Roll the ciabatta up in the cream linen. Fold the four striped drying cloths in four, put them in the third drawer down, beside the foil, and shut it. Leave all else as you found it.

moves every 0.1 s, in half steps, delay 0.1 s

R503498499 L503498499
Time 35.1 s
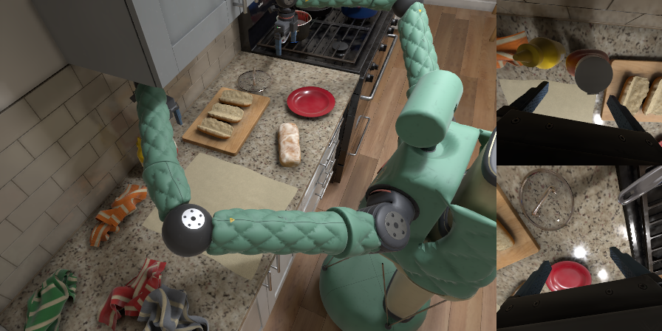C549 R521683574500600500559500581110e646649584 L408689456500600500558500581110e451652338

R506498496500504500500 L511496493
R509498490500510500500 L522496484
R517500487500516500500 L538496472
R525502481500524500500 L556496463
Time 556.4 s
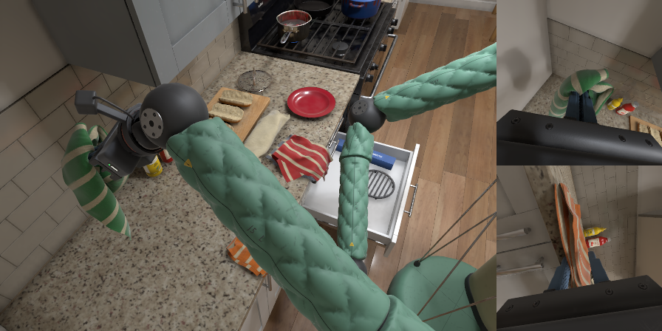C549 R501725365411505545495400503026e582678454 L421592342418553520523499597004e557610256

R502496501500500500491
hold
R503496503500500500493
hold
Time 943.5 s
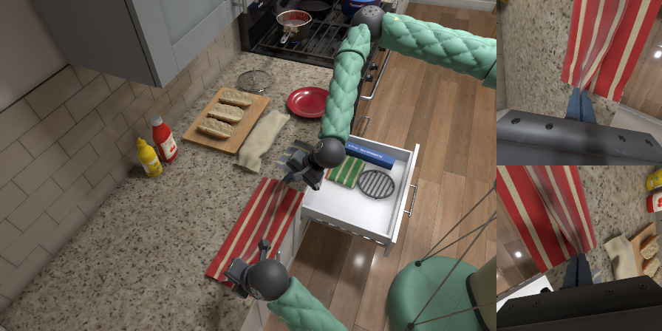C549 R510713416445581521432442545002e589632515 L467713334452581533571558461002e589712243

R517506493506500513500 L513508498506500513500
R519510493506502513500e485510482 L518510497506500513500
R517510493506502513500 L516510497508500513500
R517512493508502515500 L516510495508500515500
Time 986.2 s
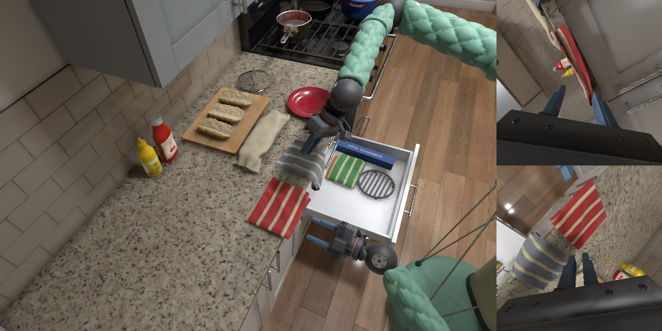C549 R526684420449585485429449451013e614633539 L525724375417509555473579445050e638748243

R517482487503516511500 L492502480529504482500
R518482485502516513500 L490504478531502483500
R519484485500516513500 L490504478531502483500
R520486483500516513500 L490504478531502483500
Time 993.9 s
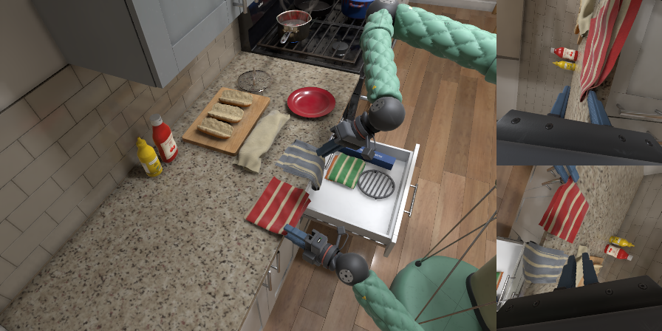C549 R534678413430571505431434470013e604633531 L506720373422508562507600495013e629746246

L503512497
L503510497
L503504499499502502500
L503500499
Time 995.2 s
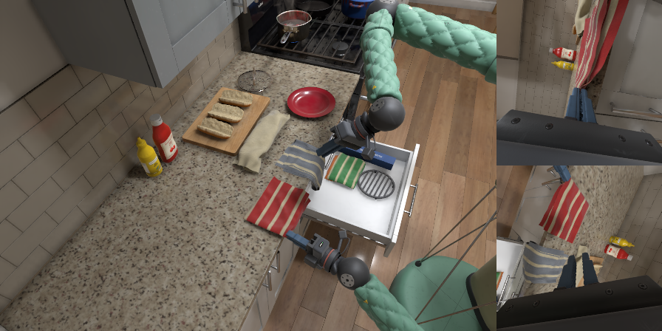C549 R534678413430571505431434470013e604633531 L508724371423508563506600495002e633746244

L514504490
L511502491
L510500495
hold
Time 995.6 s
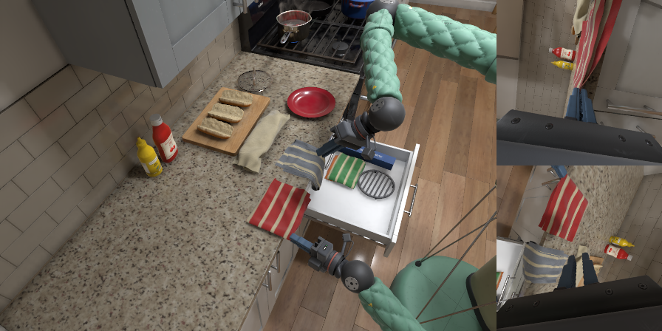C549 R534678413430571505431434470013e604633531 L511725370423508563506600495002e635747243

L503498499
hold
L503498499
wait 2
L503502499498500499532
L501506498
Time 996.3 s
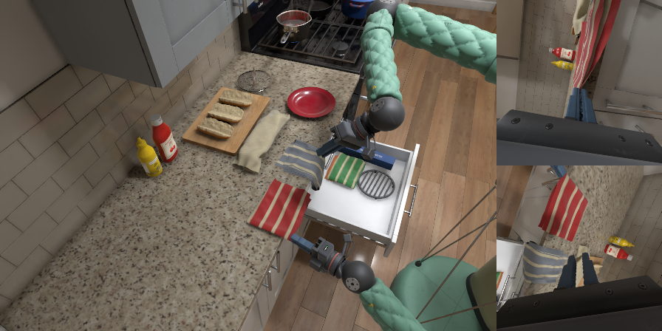C549 R534678413430571505431434470013e604633531 L511725370423509563507600494008e635747243

hold
hold
hold
hold
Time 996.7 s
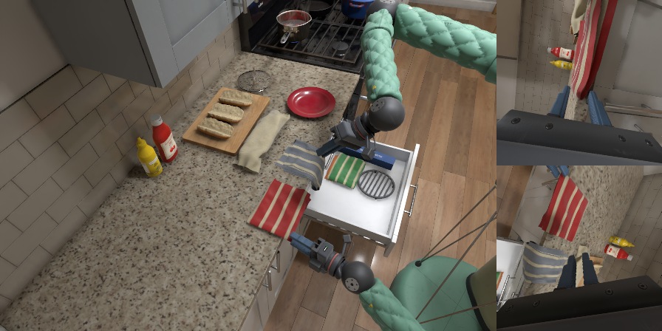C549 R534678413430571505431434470013e604633531 L511726369423509563507600494034e635747242

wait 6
L500498500
L497498503
L492498506
L489498507
L487498506
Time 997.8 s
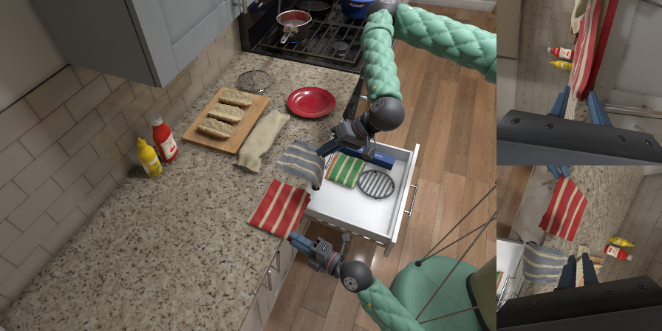C549 R534678413430571505431434470013e604633531 L509726370423509563507600494034e633747244

L490498505
L492498504
L495498503
hold
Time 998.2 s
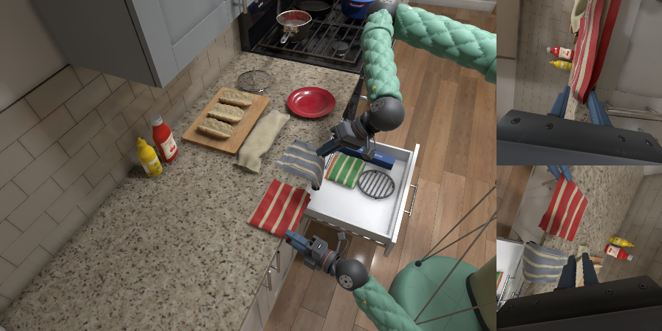C549 R534678413430571505431434470013e604633531 L507726372423509563507600494034e631746245

hold
hold
L501496498503500499466
L499494496
L499494496
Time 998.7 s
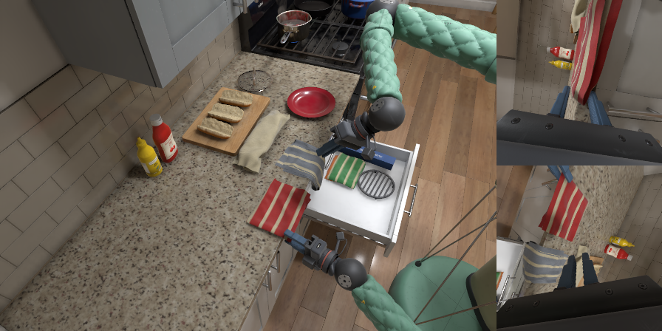C549 R534678413430571505431434470013e604633531 L506726372423509563507600495034e631746245

L501494496
L503494499
hold
hold
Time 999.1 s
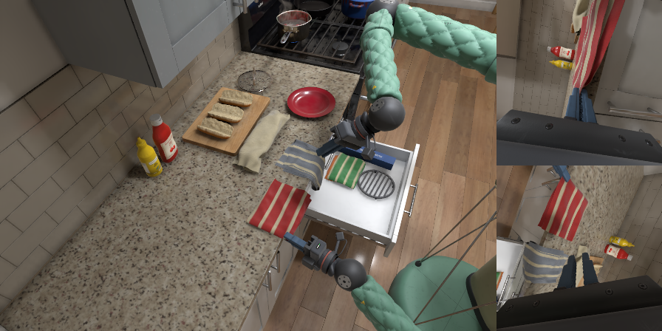C549 R534678413430571505431434470013e604633531 L506725372423509563507600495003e631746245

hold
hold
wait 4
L503498497503500505500
L505500497506500508500
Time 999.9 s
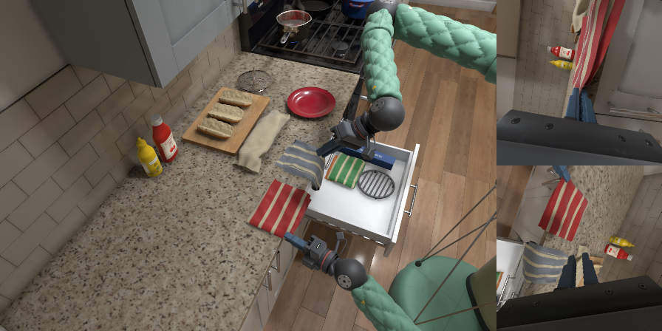C549 R534678413430571505431434470013e604633531 L506725372423508563507600495003e632747245

L507502498510500514500
L507500498513500517500
L509502497517500520500
L510502495518500523500
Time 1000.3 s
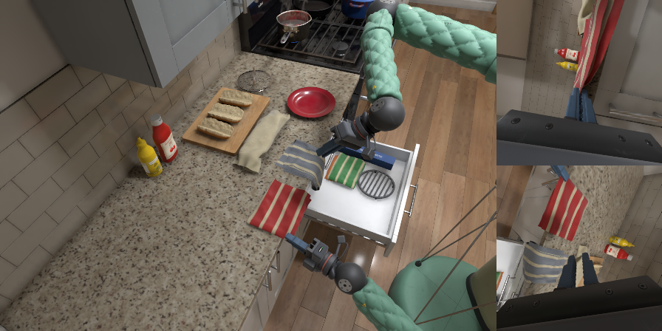C549 R535678413430571505431434470013e604633531 L507726371423495563496600503003e641754252

L508502494518498523500
L510502495516498522500
L510504495516500522500
L510504495515500519500
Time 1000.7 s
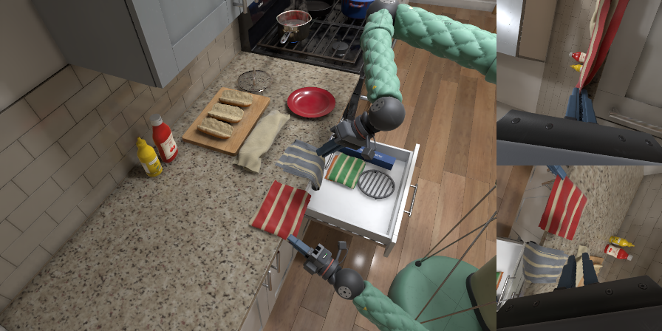C549 R535678413430571505431434470013e604633531 L509727370425475561480597515003e651762264

L508500496512500514500
L506500496509500511500
hold
hold
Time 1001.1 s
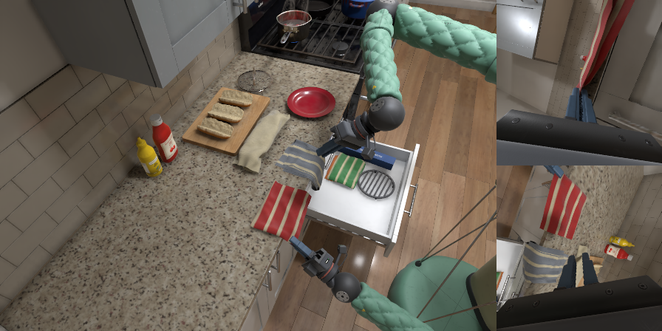C549 R534678413430571505431434470013e604633531 L510728370428463559471593523003e655765270

hold
hold
hold
hold
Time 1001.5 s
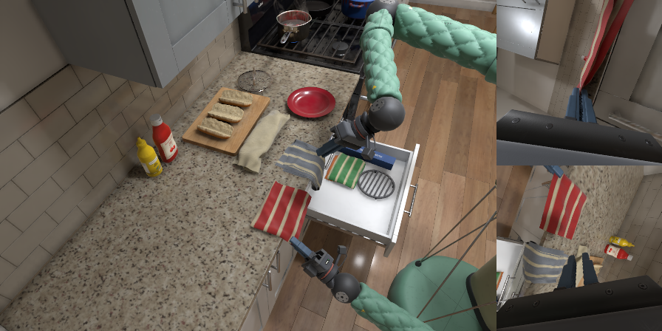C549 R534678413430571505431434470013e604633531 L510728370428463559471593523003e655765270

hold
L502502501505500504537
L501506504508500507500
L501504504506500506500
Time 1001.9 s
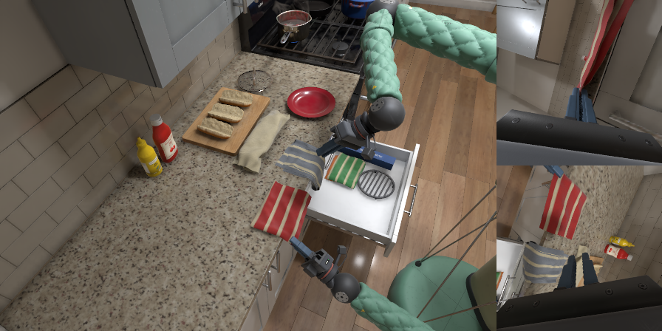C549 R534678413430571505431434470013e604633531 L510729370429460558469592525008e656766274

hold
hold
hold
hold
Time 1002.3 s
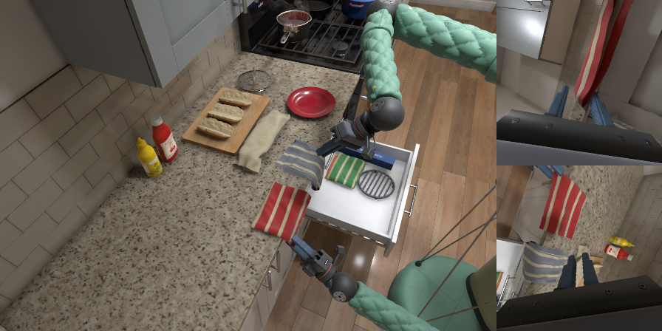C549 R534678413430571505431434470013e604633531 L510729371430458557467591527040e656767275

hold
hold
L500498500
L497498501
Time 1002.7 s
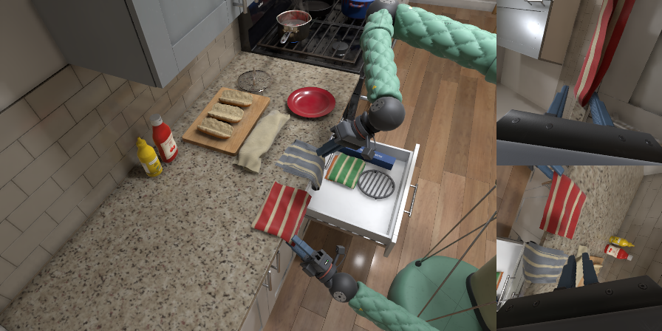C549 R534678413430571505431434470013e604633531 L510729371430458557467591527040e656767275

hold
hold
hold
hold
